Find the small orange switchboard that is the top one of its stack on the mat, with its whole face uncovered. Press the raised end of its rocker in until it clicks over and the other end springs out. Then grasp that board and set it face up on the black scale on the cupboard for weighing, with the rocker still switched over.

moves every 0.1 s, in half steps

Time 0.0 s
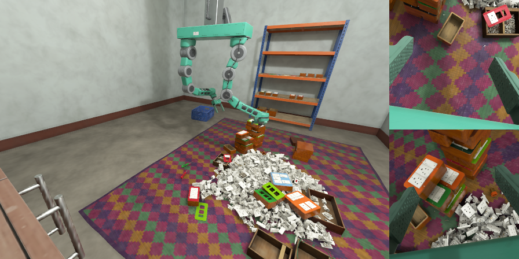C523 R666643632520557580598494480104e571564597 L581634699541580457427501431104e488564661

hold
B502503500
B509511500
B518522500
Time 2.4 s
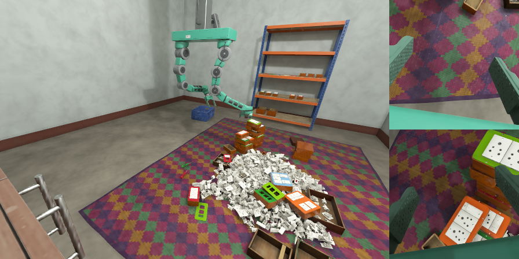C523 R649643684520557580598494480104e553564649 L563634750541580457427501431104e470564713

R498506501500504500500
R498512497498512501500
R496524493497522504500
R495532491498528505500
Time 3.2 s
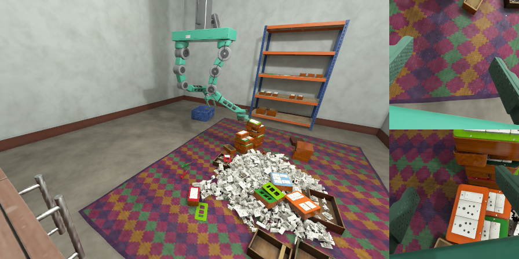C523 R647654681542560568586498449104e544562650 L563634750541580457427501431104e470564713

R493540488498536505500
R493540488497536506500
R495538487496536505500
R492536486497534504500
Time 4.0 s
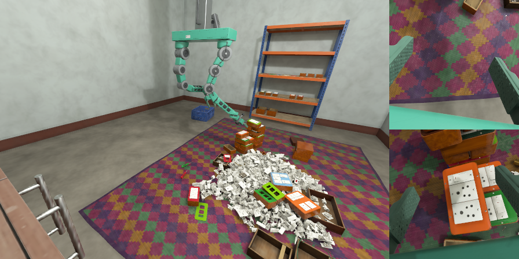C523 R645666677561564546560500420104e537561646 L563634750541580457427501431104e470564713

hold
hold
R507508508500500500460
R515516515500500500460
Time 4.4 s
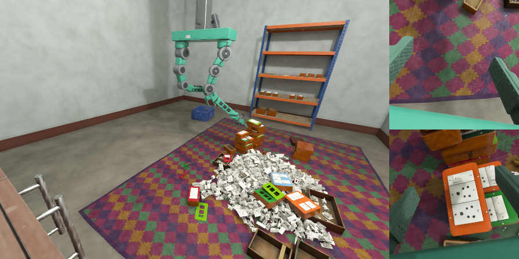C523 R645667677561564546560500420104e538561645 L563634750541580457427501431104e470564713

R523524521500500500460
R526526522
R525528525500502500460
R525530525500502500460
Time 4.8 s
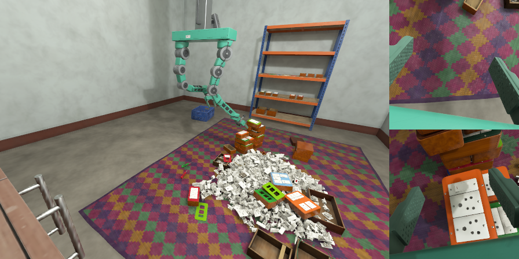C523 R651672682562564546560500420087e546564643 L563634750541580457427501431104e470564713

R524532526500500500460
R525530525500500500460
R523526521500500500460
R517524514499502503460
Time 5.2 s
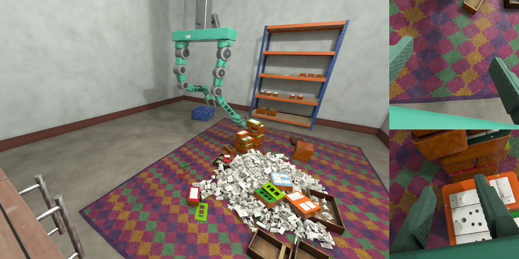C523 R656679687562564546559500419047e556566644 L563634750541580457427501431104e470564713

R509522509499500503460
R503520505500500500460
R503518505500500500467
R502518503500500500500
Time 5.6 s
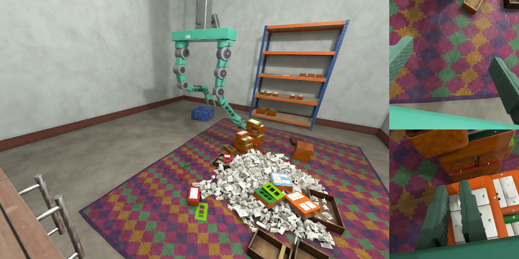C523 R657682689562565545559500419015e562566645 L563634750541580457427501431104e470564713

R504518503
R502516499
R502510499
hold
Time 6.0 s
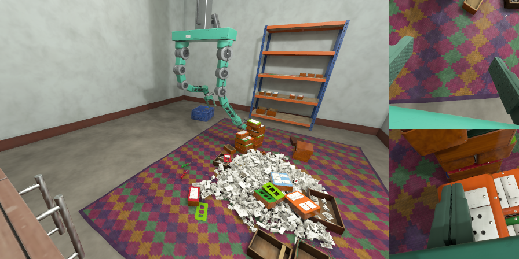C523 R658685689562564545559500419000e566567646 L563634750541580457427501431104e470564713

hold
hold
R498500501
R498502501
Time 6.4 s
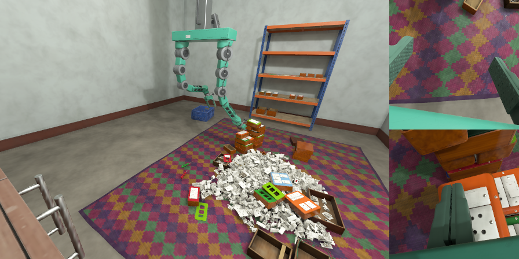C523 R657685689562564545559500419000e566567646 L563634750541580457427501431104e470564713

R498504501499500498500
hold
R500504500
R500504500
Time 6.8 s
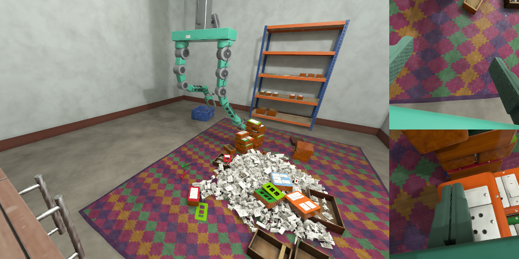C523 R657686689562564545559500419000e567567647 L563634750541580457427501431104e470564713

R500504500
R500504500
R500504500
R500504500
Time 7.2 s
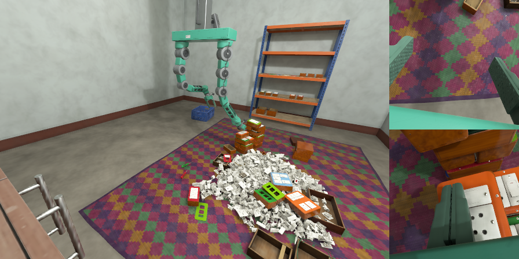C523 R657687689562564545559500419000e569567647 L563634750541580457427501431104e470564713

R500504500
hold
R498506501
hold
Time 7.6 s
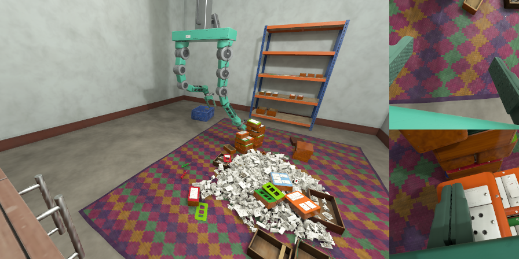C523 R658687689562564545559499419000e570567647 L563634750541580457427501431104e470564713

R497500499
hold
hold
hold
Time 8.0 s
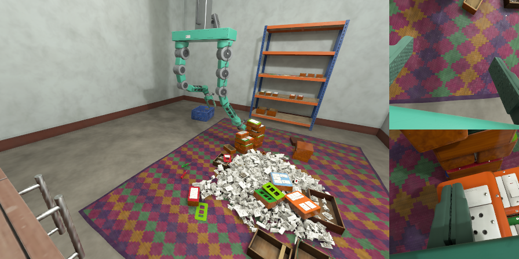C523 R657687689562564545559500419000e569567647 L563635750541580457427501431104e470564713

hold
hold
hold
hold
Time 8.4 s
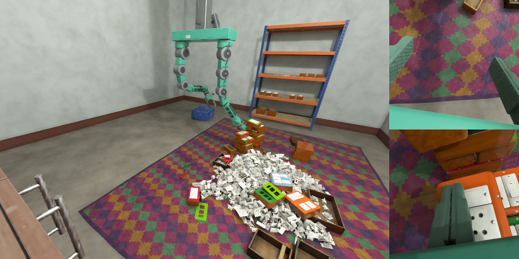C523 R657687689562564545559500419000e569567647 L563634750541580457427501431104e470564713

hold
hold
hold
hold
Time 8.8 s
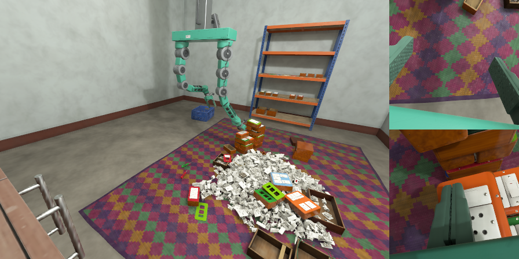C523 R657687689562564545559500419000e569567647 L563634750541580457427501431104e470564713

hold
hold
R498502501
R498504501
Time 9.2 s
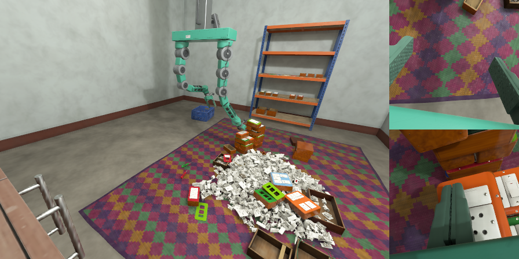C523 R657687689562564545559499419000e569567647 L563634750541580457427501431104e470564713

hold
R497506499
hold
R497508499
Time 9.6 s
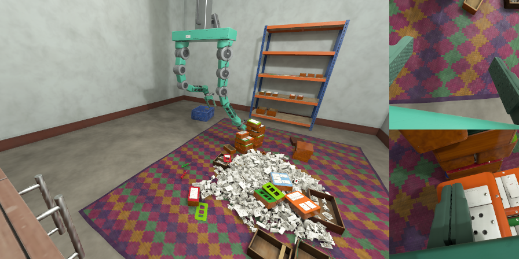C523 R658687689562564545559499419000e570567647 L563634750541580457427501431104e470564713

hold
hold
hold
hold
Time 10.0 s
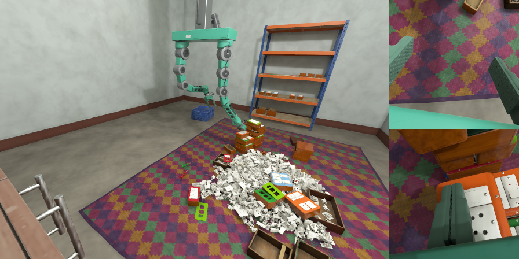C523 R658687689562564545559499419000e570567647 L563634750541580457427501431104e470564713

hold
hold
hold
R492508498
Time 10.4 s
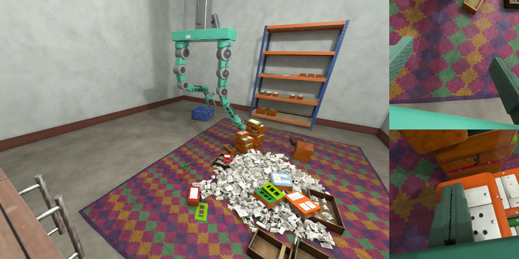C523 R658687689562564545559499419000e570567647 L563634750541580457427501431104e470564713

R492510498
R490510499
R492510498
R492508498
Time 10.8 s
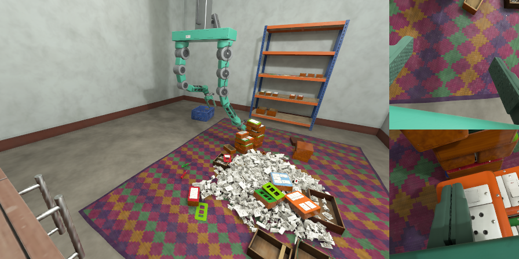C523 R658688689562564545559499419000e571567648 L563634750541580457427501431104e470564713

R492510498
hold
hold
hold
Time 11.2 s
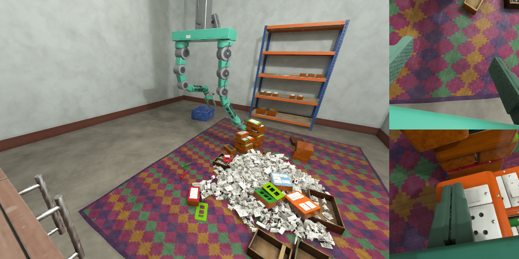C523 R658688689563563545559499419000e571567648 L563634750541580457427501431104e470564713

hold
hold
R494506497499500503540
R492496498499500503540
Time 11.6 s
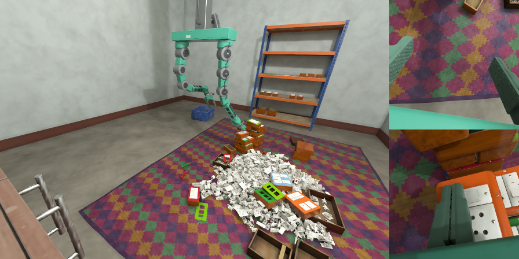C523 R657688689562564545559499420000e571567648 L563634750541580457427501431104e470564713

R493482495499500503540
R491468491501500502540
R489464485500502500540
R485476481499502498540
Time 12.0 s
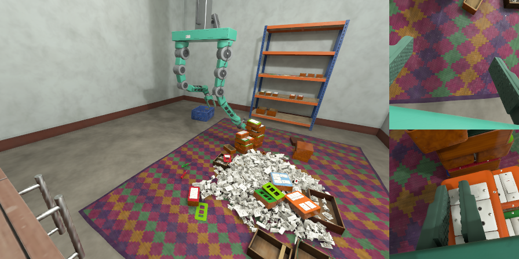C523 R655682687562564545559500419019e561566645 L563634750541580457427501431104e470564713

R484488479498500497540
R483496478498500497540
R480498477497500499540
R480500477497500499540
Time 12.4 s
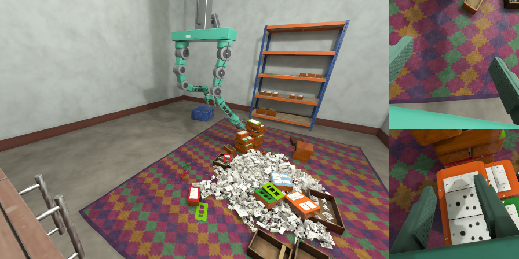C523 R651681682563564544559498419054e555566644 L563634750541580457427501431104e470564713

R480500477499500498540
R480500477498500497540
R480500477498500497536
R481502478
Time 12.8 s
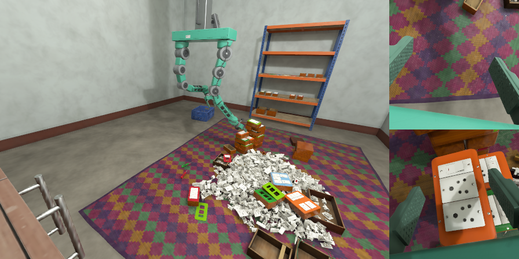C523 R647681678564564543559495419090e551565645 L563634750541580457427501431104e470564713

R485500481
R491500489
hold
R500500500
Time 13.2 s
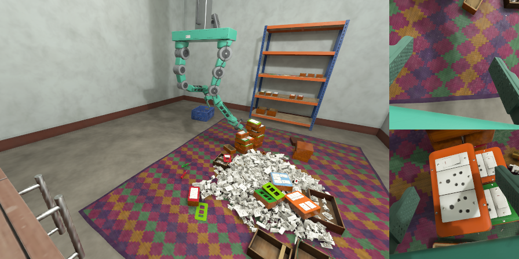C523 R645682676564564543559495419104e549565646 L563634750541580457427501431104e470564713

hold
R500502500
R506514503497502499500
R513528507
R517538509500502500500
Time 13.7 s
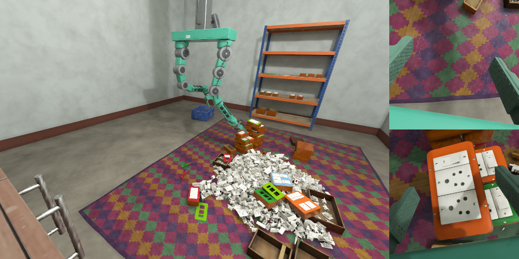C523 R646684676565564542558494419104e553565645 L563635750541580457427501431104e470564713

R518540508502502499500
R515538506
R507534505
R503532505
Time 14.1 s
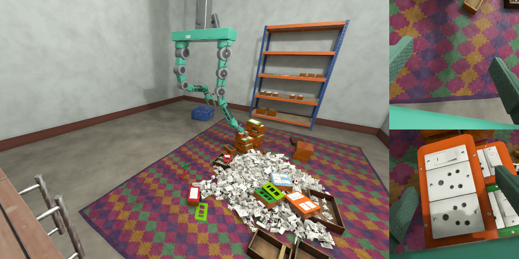C523 R649691677565563542557494418104e567567647 L563634750541580457427501431104e470564713

R502526503
R504514500
hold
hold
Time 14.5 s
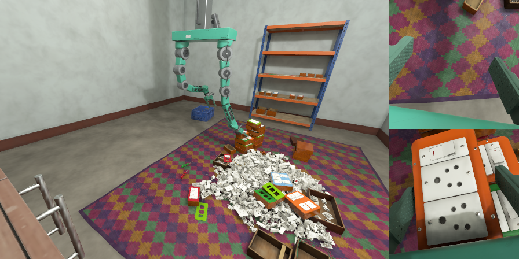C523 R650695678565563542558494418104e577566648 L563634750541580457427501431104e470564713

R496502500500502500460
R498500501500502500460
R501500502500500500460
hold
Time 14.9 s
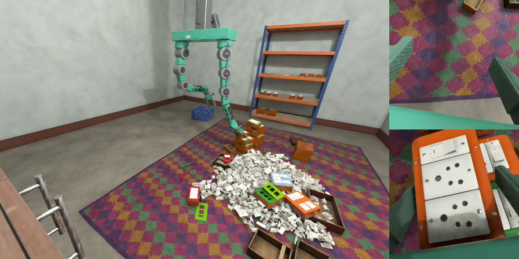C523 R649695678566563541557494418104e577566648 L563634750541580457427501431104e470564713

hold
R499500498500500500463
hold
R500500500
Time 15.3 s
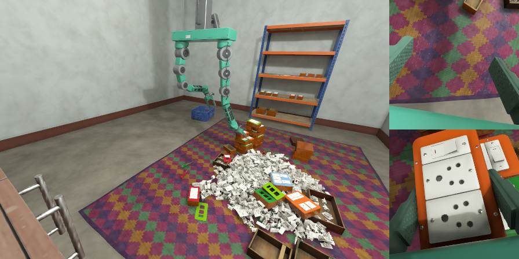C523 R649696678566563541557495418081e577566648 L563634750541580457427501431104e470564713

hold
hold
hold
hold
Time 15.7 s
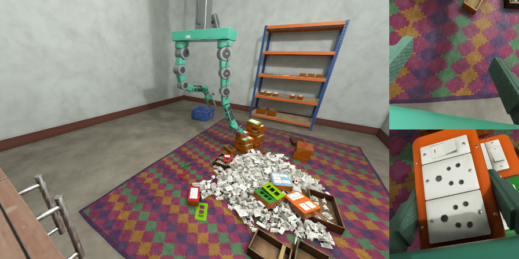C523 R649696678565563541557495418080e577566648 L563634750541580457427501431104e470564713

hold
hold
R500486500
R501470502500500500500
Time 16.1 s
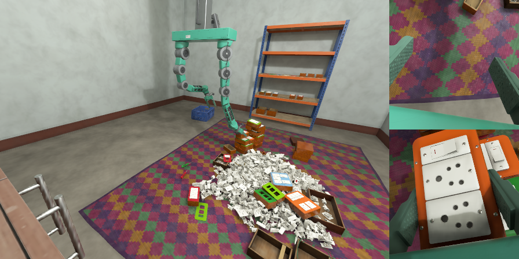C523 R650695678565563541557495418080e574566648 L563634750541580457427501431104e470564713

R497452502
R496440500
R499432498
R503428496
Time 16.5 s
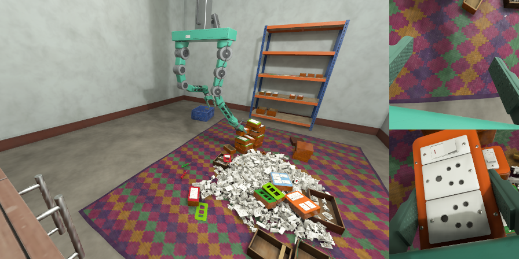C523 R649684678565564541557494418080e554566645 L563635750541580457427501432104e470564713

R499420494
R493408492
R486400492
R486398492
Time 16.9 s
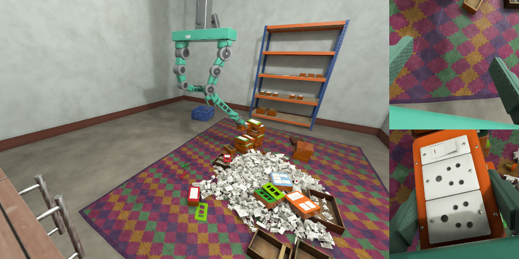C523 R647666677565563541557494418080e537561644 L563634750541580457427501432104e470564713

R489394492
R492392491
R491396491
R489406492
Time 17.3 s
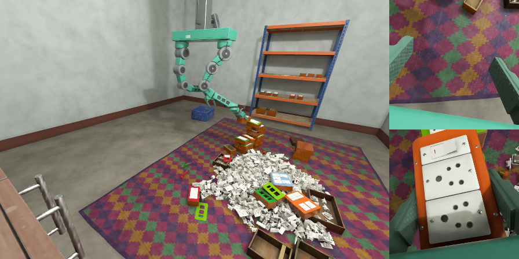C523 R645644675566563541557494418080e524553644 L563634750541580457427501432104e470564713

R491430496
R496454497
R502476499
R502492499
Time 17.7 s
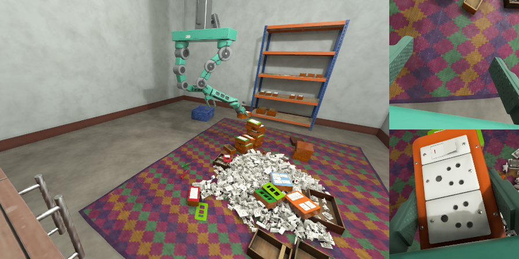C523 R643633674566563542557494418080e518549645 L563635750541580457427501431104e470564713

R500500500
hold
E502499
E517490
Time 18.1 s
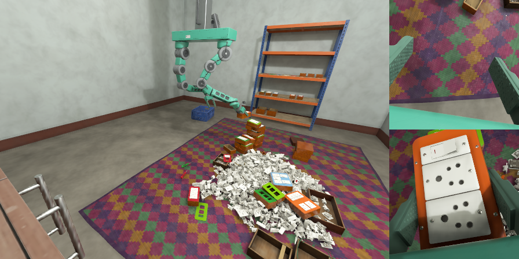C523 R643633674566563542557494418080e518549645 L563634750541580457427501431104e470564713

E544474
E579454
E611436
E633423
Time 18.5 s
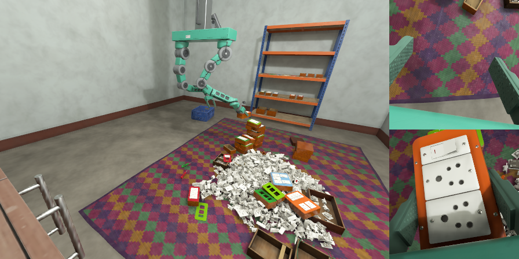C523 R643633674566563542557494418080e518549645 L563634750541580457427501431104e470564713

E641418
E635422
E615433
E584451
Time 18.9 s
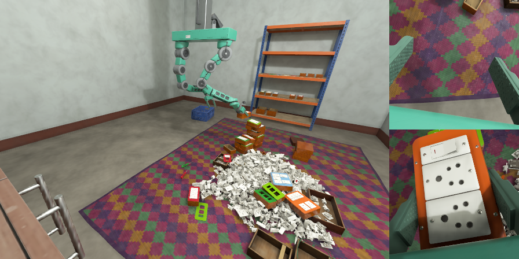C523 R643633674566563542557494418080e518549645 L563634750541580457427501431104e470564713

hold
hold
hold
hold
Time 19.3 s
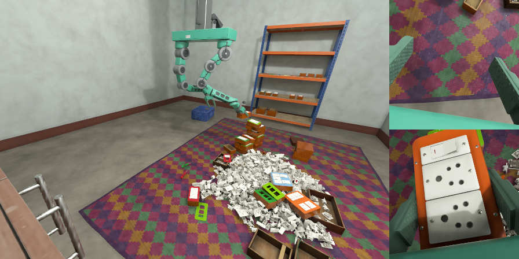C523 R643633674566563542557494418080e518549645 L563634750541580457427501431104e470564713

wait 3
B500500499
B500500495
B500500489
B500500482
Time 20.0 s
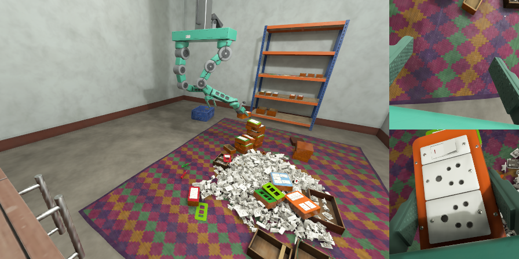C523 R643633672566563541556494417080e518549645 L564634750541580457426501433104e471564714

B500500476
B500500469
B500500463
B500500457
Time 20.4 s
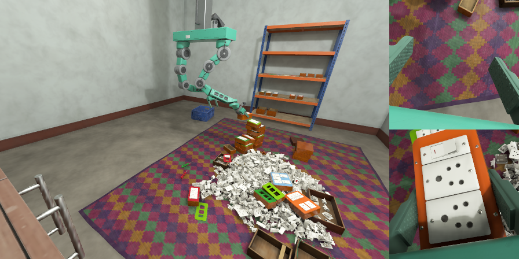C523 R642633661569563535549495413080e515549646 L570634745537580453421501439104e474564718

B500500451
B500500445
B500500440
B500500435
